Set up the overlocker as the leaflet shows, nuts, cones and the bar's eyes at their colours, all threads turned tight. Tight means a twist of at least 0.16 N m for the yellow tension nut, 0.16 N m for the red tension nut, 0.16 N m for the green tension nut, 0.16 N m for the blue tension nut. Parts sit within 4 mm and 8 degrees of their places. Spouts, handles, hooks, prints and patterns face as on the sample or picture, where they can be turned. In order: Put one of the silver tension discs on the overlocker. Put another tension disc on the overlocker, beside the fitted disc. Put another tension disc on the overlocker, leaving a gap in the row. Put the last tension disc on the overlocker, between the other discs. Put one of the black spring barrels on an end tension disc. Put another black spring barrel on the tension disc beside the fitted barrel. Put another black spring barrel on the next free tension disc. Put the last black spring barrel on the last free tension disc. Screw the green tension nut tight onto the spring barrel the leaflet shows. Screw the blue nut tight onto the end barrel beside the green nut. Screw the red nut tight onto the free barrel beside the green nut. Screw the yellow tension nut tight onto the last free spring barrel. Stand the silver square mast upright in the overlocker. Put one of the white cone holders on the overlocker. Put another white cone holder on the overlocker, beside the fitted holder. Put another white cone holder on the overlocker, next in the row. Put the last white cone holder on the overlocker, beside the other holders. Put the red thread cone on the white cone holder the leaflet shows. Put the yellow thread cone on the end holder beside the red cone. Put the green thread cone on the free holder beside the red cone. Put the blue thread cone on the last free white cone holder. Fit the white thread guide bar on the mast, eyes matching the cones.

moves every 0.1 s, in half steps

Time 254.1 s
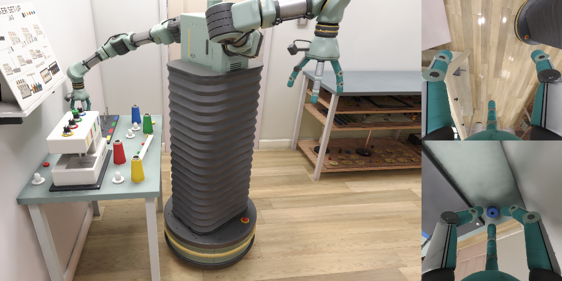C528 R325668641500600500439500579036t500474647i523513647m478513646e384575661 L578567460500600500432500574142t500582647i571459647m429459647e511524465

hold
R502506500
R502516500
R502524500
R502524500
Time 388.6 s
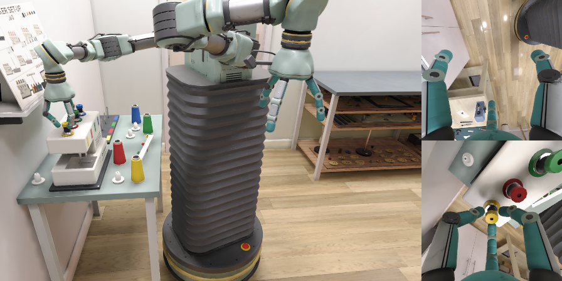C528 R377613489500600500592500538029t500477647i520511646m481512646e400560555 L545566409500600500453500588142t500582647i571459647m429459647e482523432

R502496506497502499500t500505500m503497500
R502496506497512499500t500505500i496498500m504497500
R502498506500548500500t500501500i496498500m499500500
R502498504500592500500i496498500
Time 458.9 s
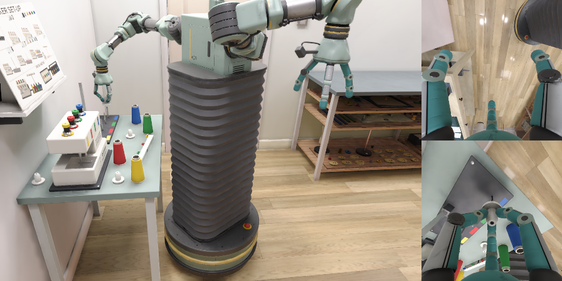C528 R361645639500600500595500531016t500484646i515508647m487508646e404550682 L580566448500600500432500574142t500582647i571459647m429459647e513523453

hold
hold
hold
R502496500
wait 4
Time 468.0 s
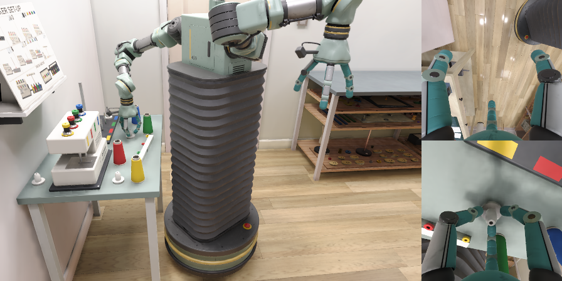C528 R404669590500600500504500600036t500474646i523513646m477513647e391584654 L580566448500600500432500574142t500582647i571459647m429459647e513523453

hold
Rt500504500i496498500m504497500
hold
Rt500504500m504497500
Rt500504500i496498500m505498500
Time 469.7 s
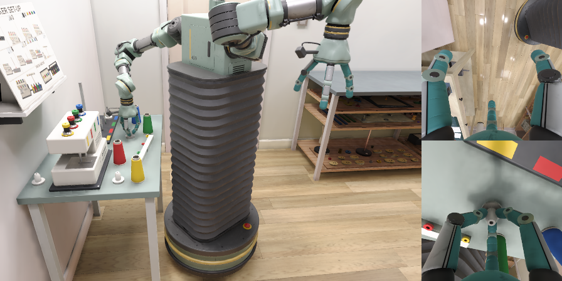C528 R404669590500600500504500600016t500483646i514508646m487509646e391584654 L580566448500600500432500574142t500582647i571459647m429459647e513523453

hold
hold
R498482502500504500500
R493466507500508500500
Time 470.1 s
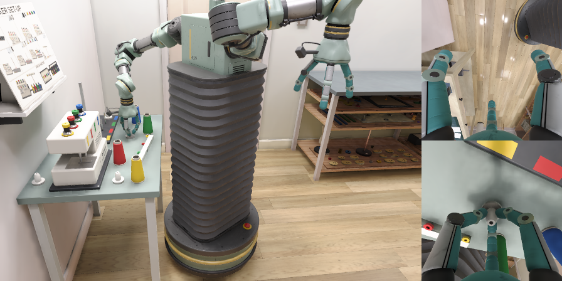C528 R404669590500600500504500600016t500483646i514508646m487508647e391584654 L580566448500600500432500574142t500582647i571459647m429459647e513523453

R471446524500522500500
R447436543500538500500
R420428563500556500500
R403428577498566500500
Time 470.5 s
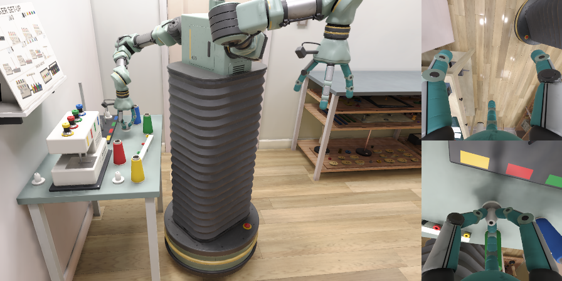C528 R397660595500600500522500598016t500483646i514508646m487508647e391575660 L580566448500600500432500574142t500582647i571459647m429459647e513523453

R392426585498570502500
R391428587498570502500
R392434583500566502500
R399444576500560500500
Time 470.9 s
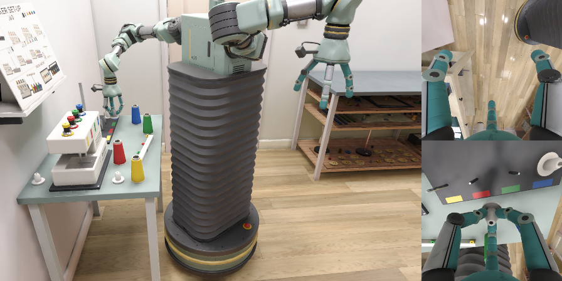C528 R379648609499600499558501582016t500483646i514508646m487508647e395562672 L580566448500600500432500574142t500582647i571459647m429459647e513523453

R412462564500552498500
R424482552500542500500
R448502535502530500500t500508496i492496496m509492495
R471514522502518500500
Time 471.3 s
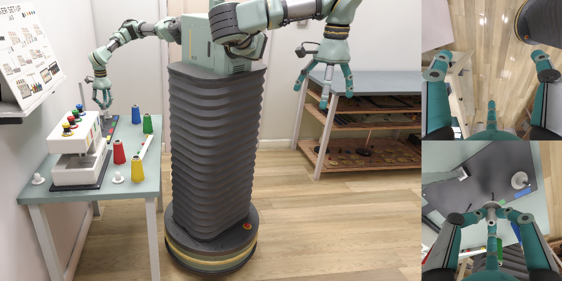C528 R365644618500600500577500564016t500483646i514508646m487508647e397558675 L580566448500600500432500574142t500582647i571459647m429459647e513523453

R489514510
hold
R500502500500500502500
R502498500
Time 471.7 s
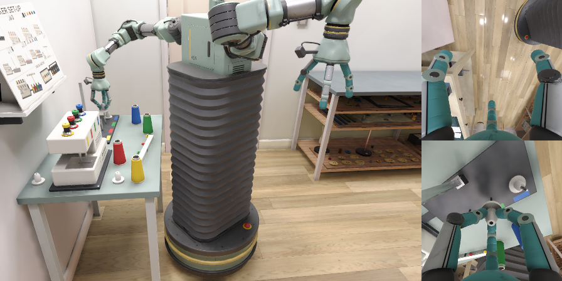C528 R363646619500600500579500561016t500483646i514508646m487508647e397558674 L580566448500600500432500574142t500582647i571459647m429459647e513523453

hold
hold
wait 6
R504498499498500498500
R504500499496500497500
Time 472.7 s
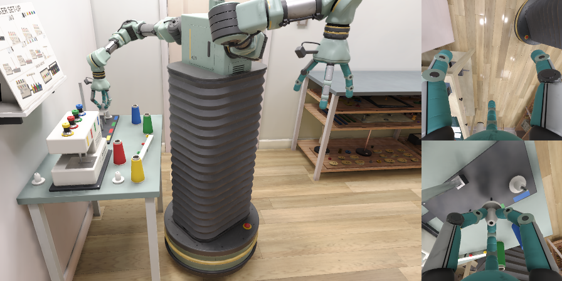C528 R363646619500600500579500561016t500483646i514508646m487508647e397558674 L580566448500600500432500574142t500582647i571459647m429459647e513523453

R504502499495500495500
R502504502493500495500
R502506502495500495500
R502508502i493495497
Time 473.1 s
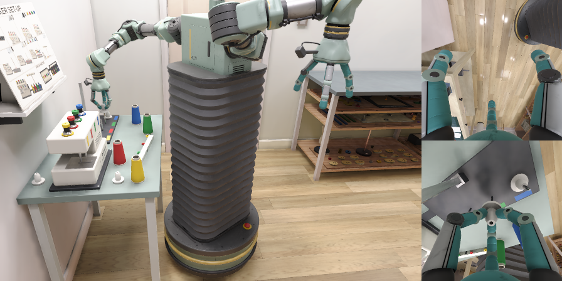C528 R364647619503600497579500561016t500483646i514508646m487508647e397558675 L580566448500600500432500574142t500582647i571459647m429459647e513523453

R502510502
R502512500
R502514500
R502514500
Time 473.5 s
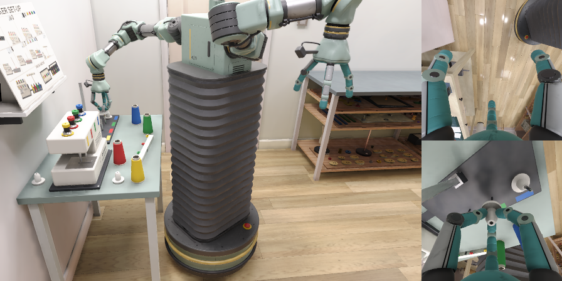C528 R364650619504600496579499561016t500483646i514508646m487508647e397560674 L580566448500600500432500574142t500582647i571459647m429459647e513523453

R502510502
hold
hold
R504498499
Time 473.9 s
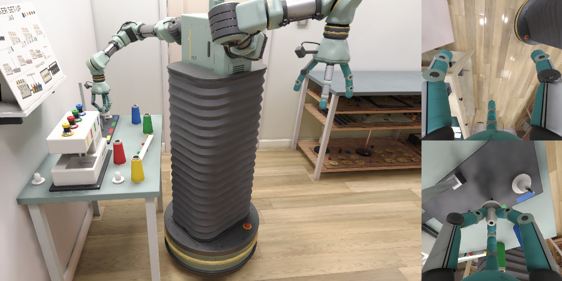C528 R364651619504600497579499561016t500483646i514508646m487508647e397560673 L580566448500600500432500574142t500582647i571459647m429459647e513523453

hold
hold
R502510500
R502524500
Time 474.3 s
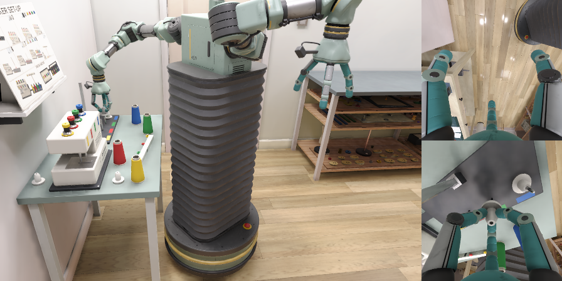C528 R364652619504600497579499561016t500483646i514508646m487508647e397560673 L580566448500600500432500574142t500582647i571459647m429459647e513523453

R502542500
R502550500
R502552500
R502546500i492494496
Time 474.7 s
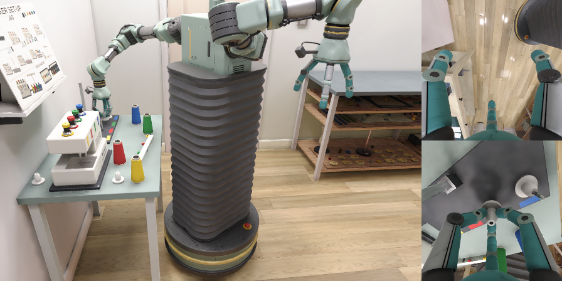C528 R364659619504600497579499561016t500483646i514508646m487508647e395564671 L580566448500600500432500574142t500582647i571459647m429459647e513523453

R504536499i492495496m509493495
R502526502
R502516502
R502510500
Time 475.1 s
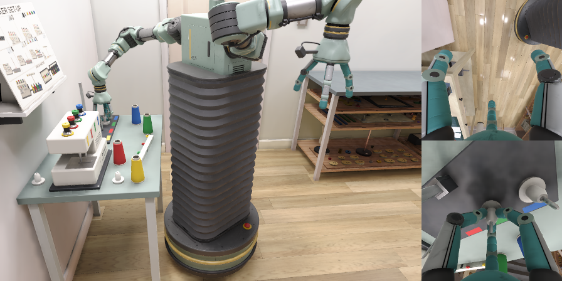C528 R364665619504600497579499561016t500482646i514508646m487508647e395567670 L580566448500600500432500574142t500582647i571459647m429459647e513523453

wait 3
Rt500506497i494496497m506495496
Rt500502499i498499499m502498499
Rt500499500i501500500m499500500
Rt500498500i502501500m498501500
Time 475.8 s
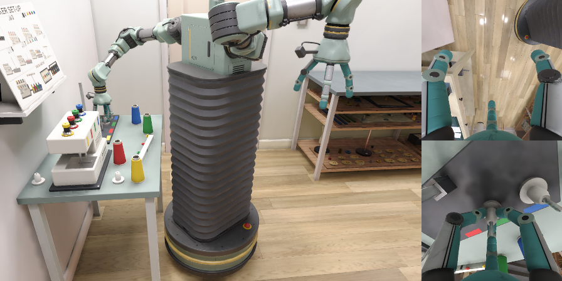C528 R364666619504600497579499561019t500481646i515508646m486508647e395567669 L580566448500600500432500574142t500582647i571459647m429459647e513523453

Rt500497500i503502500m497502500
Rt500496500i503502500m496502500
Rt500497500i503502500m497502500
Rt500499500m496502500
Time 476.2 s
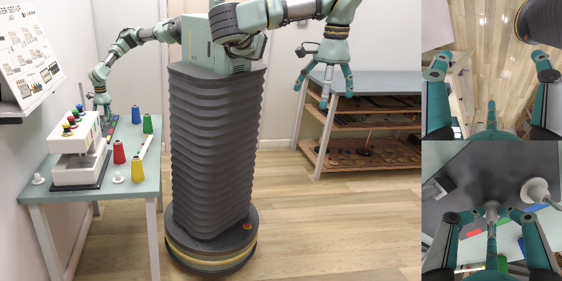C528 R364666619504600496579499561027t500477646i518510646m482510647e395567669 L580566448500600500432500574142t500582647i571459647m429459647e513523453

Ri502501500
Ri501501500
Rt500499500
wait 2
R502476502t500497500i503502500m497502499
R502454502
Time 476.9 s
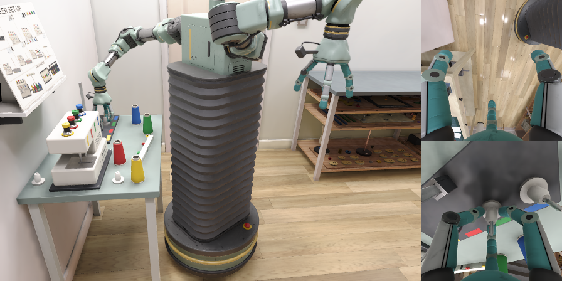C528 R364665619504600497579499561031t500476646i520511646m480512647e395567669 L580566448500600500432500574142t500582647i571459647m429459647e513523453

R502428502m498501500
R504416499
R507410493498502502500
R515412480498504502500
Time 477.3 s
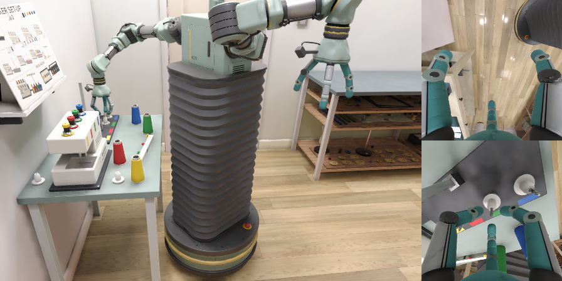C528 R364653619503600496580500561036t500474646i523513646m478513647e396561673 L580566448500600500432500574142t500582647i571459647m429459647e513523453

R532422455498508502500
R549434429501510504500
R566452404501512504500
R574468387501512504500e465528448
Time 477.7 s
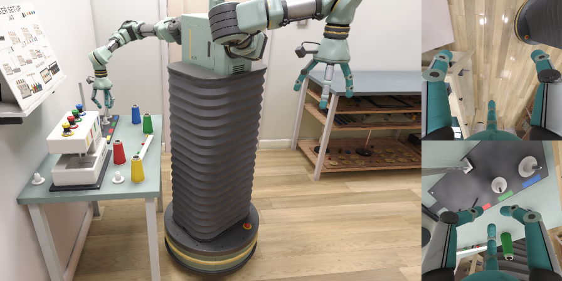C528 R371642609501600496582502557036t500474646i523513646m478513647e396559673 L580566448500600500432500574142t500582647i571459647m429459647e513523453

R579480381501512504500
R580488376501512504500
R580492376501512504500
R580494376499512504500
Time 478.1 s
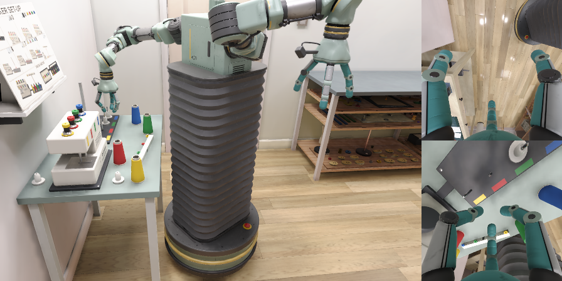C528 R383640589498600496586503551036t500474646i523513646m478513647e389566660 L580566448500600500432500574142t500582647i571459647m429459647e513523453

R580496376499512504500
R578496375499512504500
R576496375499512506500
R572496375501510504500
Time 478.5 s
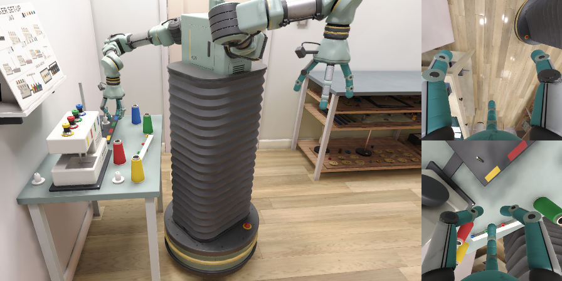C528 R396639569496600496589506545036t500474646i523513646m478513647e382574639 L580566448500600500432500574142t500582647i571459647m429459647e513523453

R563496383501510504500
R554496390500510502500
R546498389500510502500
R541500382502510500500
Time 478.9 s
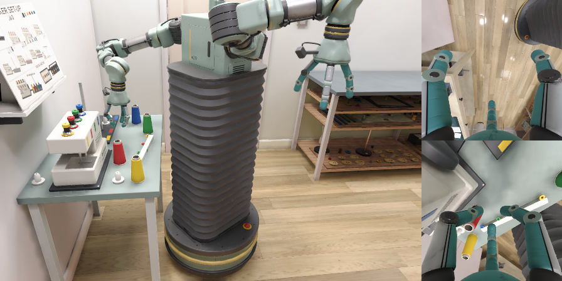C528 R405639549494600497591507540036t500474646i523513646m478513647e380577615 L580566448500600500432500574142t500582647i571459647m429459647e513523453

R537502370502510500500
R533506367502510498500
R529510371502510498500
R524514380500510498500
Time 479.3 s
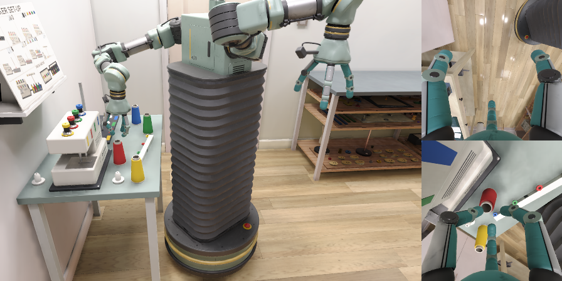C528 R410640528494600499593506535036t500474646i523513646m478513647e384578592 L580566447500600500432500574142t500582647i571459647m429459647e513523453

R520522388500508498500
R518530393500508498500
R514542393500506498500e565540409
R514550395497506496500
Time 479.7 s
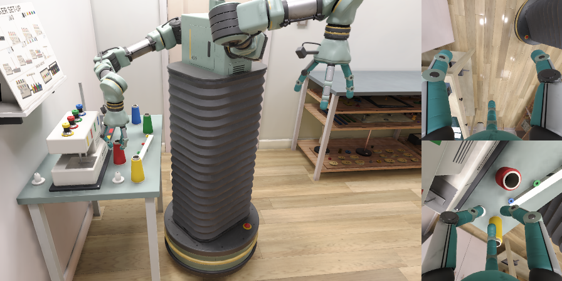C528 R413645509496600500595504531036t500474646i523513646m478513647e392581575 L581566448500600500432500574142t500582647i571459647m429459647e513523453

R512560408497502494500
R508564422497500494500
R505562449499500494500
R502554471
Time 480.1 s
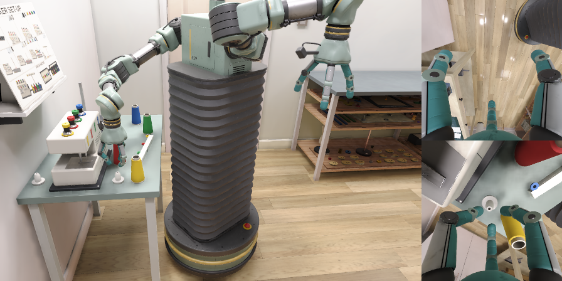C528 R415656494499600500595501530036t500474646i523513646m478513647e404588564 L581566447500600500432500574142t500582647i571459647m429459647e513523453

R501536490
hold
hold
hold
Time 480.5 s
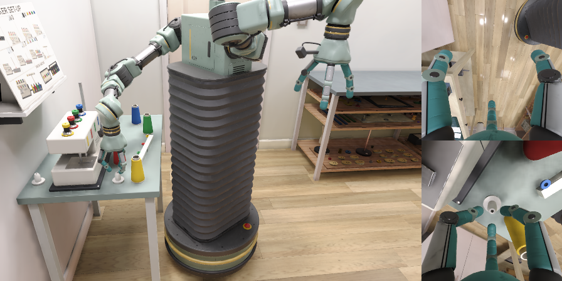C528 R415661493500600500596500530036t500474646i523513646m478513647e407591562 L580566448500600500432500574142t500582647i571459647m429459647e513523453

hold
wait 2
R499496504
R499496506
hold
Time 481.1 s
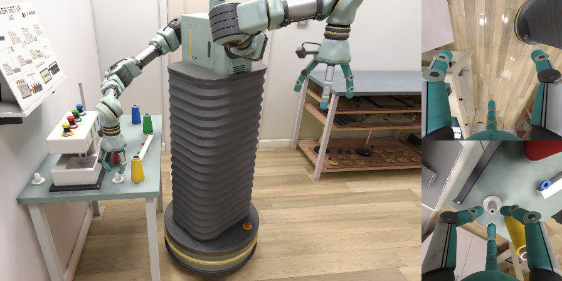C528 R415660493500600500596500530036t500474646i523513646m478513647e406591562 L581566448500600500432500574142t500582647i571459647m429459647e513523453

hold
hold
R501514504
R499530506
R501546506
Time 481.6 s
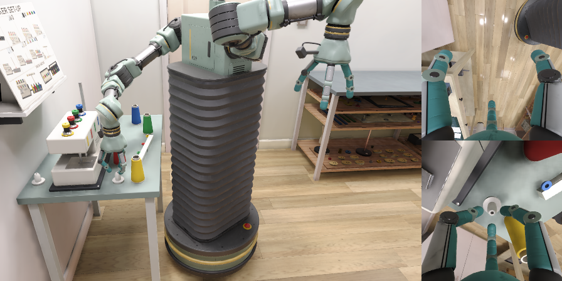C528 R415662493500600500596500529036t500474646i523513646m478513647e407592563 L581566448500600500432500574142t500582647i571459647m429459647e513523453

R501546506
R501534504
hold
hold
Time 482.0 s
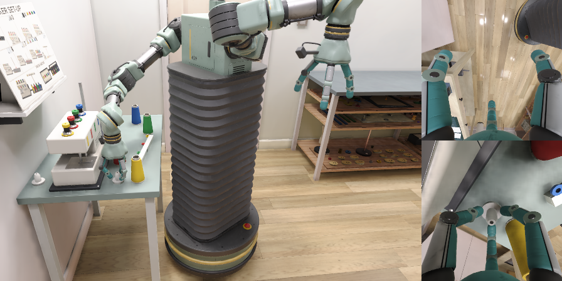C528 R415669494500600500596500530036t500474646i523513646m478513647e409595563 L581566448500600500432500574142t500582647i571459647m429459647e513523453

hold
hold
Rt500505500i496498500m504497500
hold
Rm505497500
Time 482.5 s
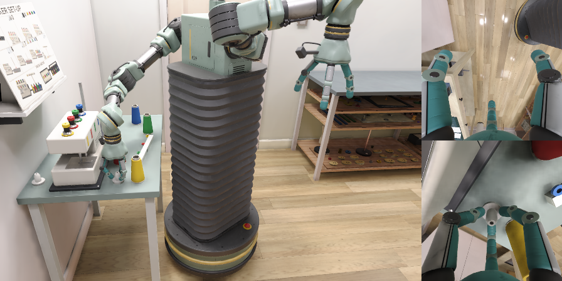C528 R415669494500600500596500530028t500478646i520511646m481511647e409595563 L581566448500600500432500574142t500582647i571459647m429459647e513523453

Rt500505500i496498500m505498500
Rt500504500i496498500m505498500
Rt500504500m505497500
Rt500505500i496498500m505497500
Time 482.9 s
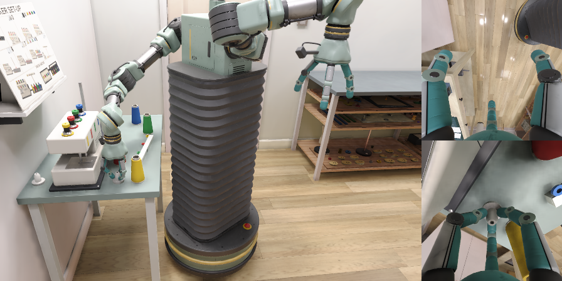C528 R415669494500600500596500530019t500482647i516509646m486509647e409595563 L581566448500600500432500574142t500582647i571459647m429459647e513523453

Rt500501500i496498500m501499499
Ri500499500m502499499
Rt500504498i495497497m507495496
Rt500509496i491495495m512493494
hold
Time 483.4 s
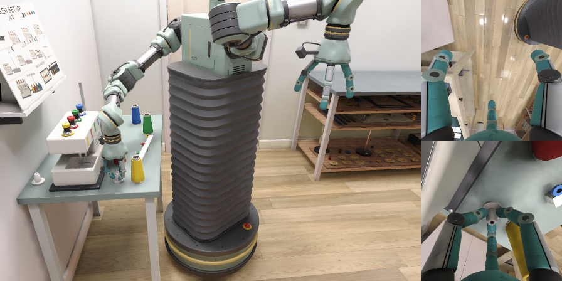C528 R415669494500600500596500530017t500483647i515508646m487508647e409595563 L581566448500600500432500574142t500582647i571459647m429459647e513523453

Rm510494495
hold
hold
R501476506
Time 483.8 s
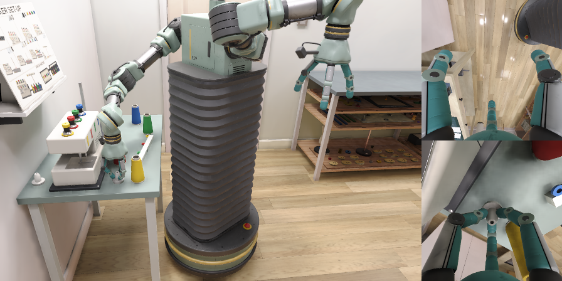C528 R415669494500600500596500530017t500483646i515509646m487508647e409595563 L581566448500600500432500574142t500582647i571459647m429459647e513523453

R501452510498502502500
R499424520499506504500
R499408534499512504500
R493396557499516504500
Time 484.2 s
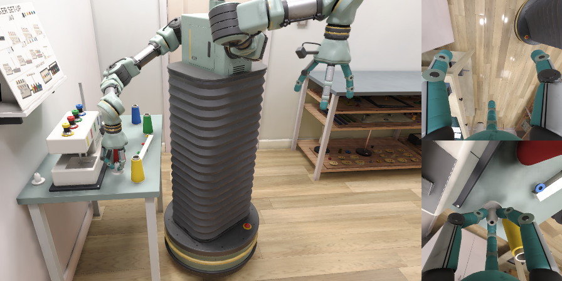C528 R415658497498600499597502526017t500483646i515509646m487508647e404591566 L581566447500600500432500574142t500582647i571459647m429459647e513523453

R492392576497518504500t500509496i490494495m511493494
R488396594497520504500t500510495i489493494m512492493
R486402605499518504500t500511495i488492493m513491492
R484418609499518504500
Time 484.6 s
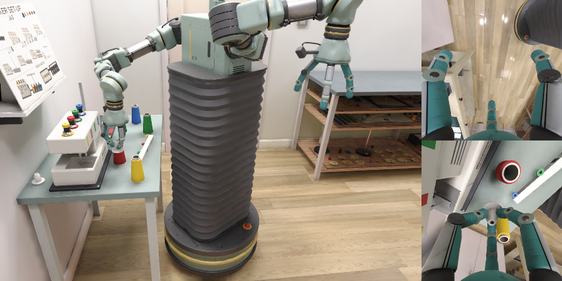C528 R413641511495600497599506515016t500484646i515509646m487508646e392582577 L580566448500600500432500574142t500582647i571459647m429459647e513523453

R480434612498516502500
R478452620498516502500m513492493
R473466631500518502500
R468478635500518502500
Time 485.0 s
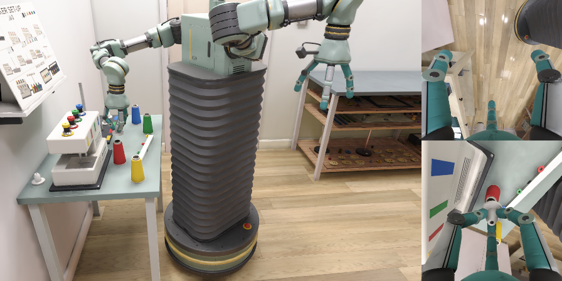C528 R409634531492600497600508506016t500484646i514509646m487507646e382574593 L581566448500600500432500574142t500582647i571459647m429459647e513523453

R461488634500516502500
R458496623500514500500
R454500611500512500500t500507497i492494496m509495496
R444504608500512498500
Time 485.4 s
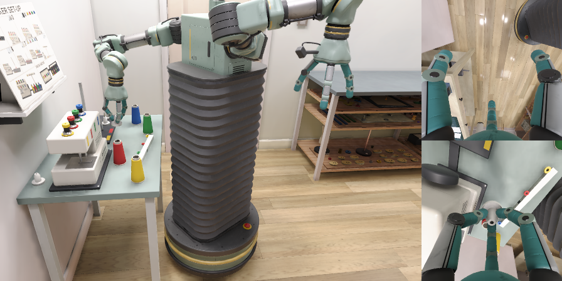C528 R402633550492600497600508498016t500483646i515509646m487508647e379571614 L580566448500600500432500574142t500582647i571459647m429459647e514523453

R432508612501512496500
R421510617501512494500
R415510618501512494500
R411512619501512494500
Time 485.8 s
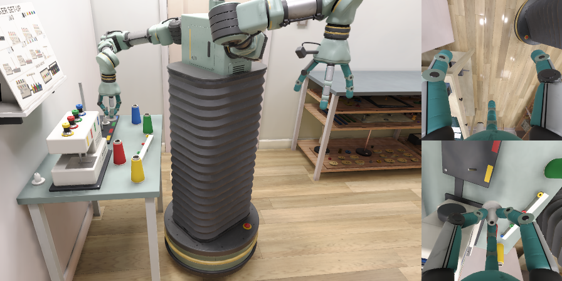C528 R389635569495600498599505491016t500483646i515508646m487508647e380569637 L580566448500600500432500574142t500582647i571459647m429459647e513523453

R411514619501512494500
R411516617501512494500
R412520615501512496500
R419530606501512496500
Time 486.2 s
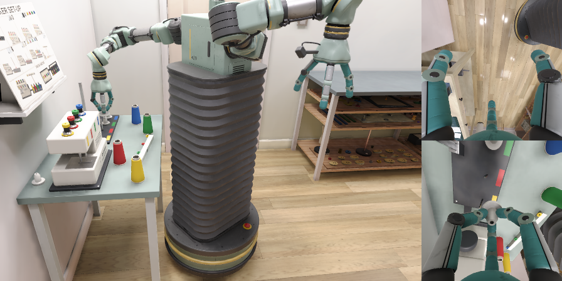C528 R374638588498600499599501484016t500483646i515508646m487508647e386565655 L580566448500600500432500574142t500582647i571459647m429459647e513523453

R429538592504512497500
R450544565502510498500
R471542538
R490528517
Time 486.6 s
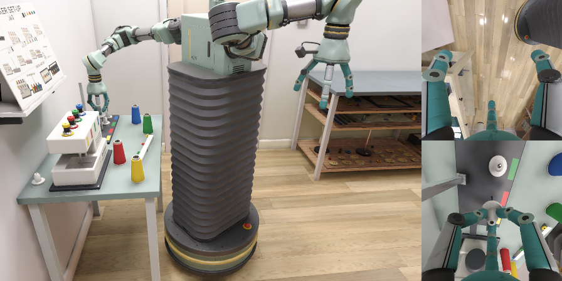C528 R366645598500600499598500479016t500483646i515508646m487508647e389565662 L580566448500600500432500574142t500582647i571459647m429459647e513523453

hold
R502502502
hold
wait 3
R504498497
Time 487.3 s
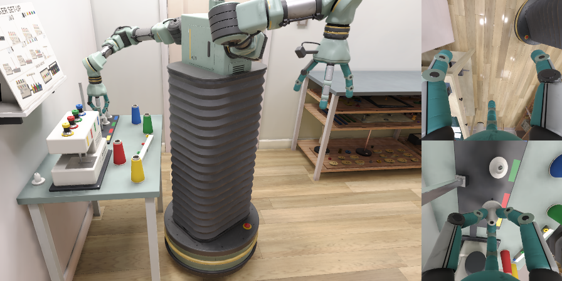C528 R366647599500600500598500479016t500483646i515508646m487508647e389565662 L580566448500600500432500574142t500582647i571459647m429459647e513523453

hold
hold
Rt500508496m509493495
hold
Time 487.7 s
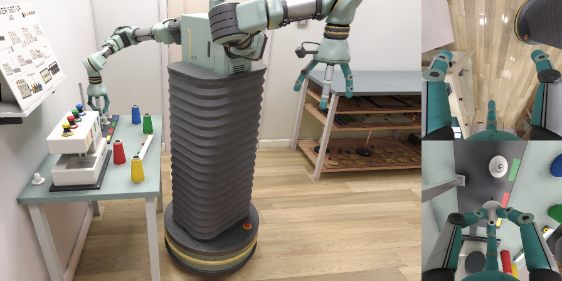C528 R366647598500600500598500479016t500483646i515508646m487508647e389566661 L580566448500600500432500574142t500582647i571459647m429459647e513523453

hold
R502498500498500498500
R502502500496500499500
R502504500494500499500
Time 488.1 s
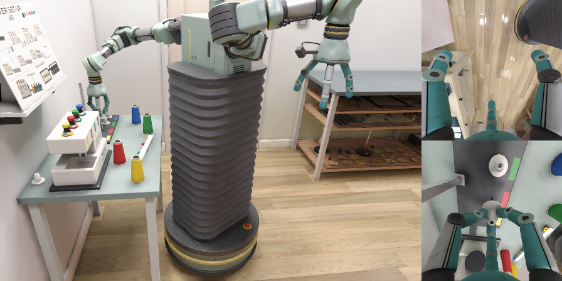C528 R366647598500600498598499479016t500483646i515508646m487507647e389566662 L580566448500600500432500574142t500582647i571459647m429459647e513523453

R502508502
R502510502
R502514502
R502514502
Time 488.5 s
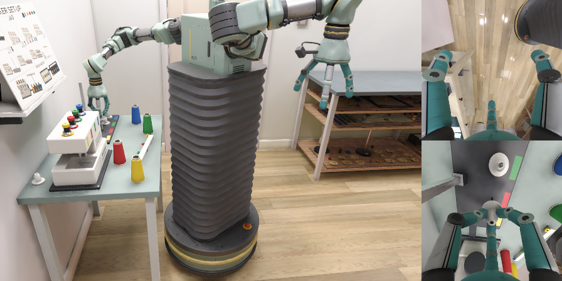C528 R366649598500600497598499479016t500483646i515508646m487507647e390566662 L580566448500600500432500574142t500582647i571459647m429459647e513523453

R502514500
R502510500
hold
hold
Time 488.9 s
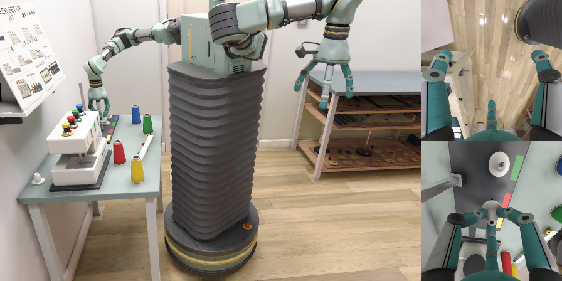C528 R366651598500600497598499479016t500483646i515508646m487507647e390567661 L580566448500600500432500574142t500582647i571459647m429459647e513523453

hold
hold
R502510502
R502524502
R502540502
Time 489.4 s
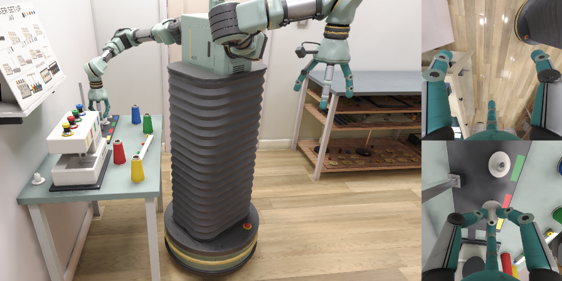C528 R366654598500600497598499479016t500483646i515508646m487507647e390568661 L580566448500600500432500574142t500582647i571459647m429459647e513523453

R502548500
R502550500
R502548502
R502538500
